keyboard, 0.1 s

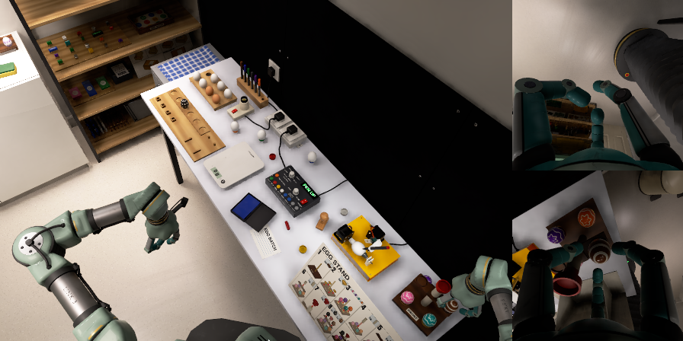R 597 1208 372, 0 100 0, -34 0 -94, 49, tips 0 -33 146, 28 16 146, -28 17 146. L -270 1095 524, 0 100 0, 98 0 -19, 10, tips 0 0 147, 16 -10 109, -16 -10 108. Base. Camera 1362, 0 81 58, 100 0 0

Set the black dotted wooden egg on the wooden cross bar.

R> a7 r18 w3 x1
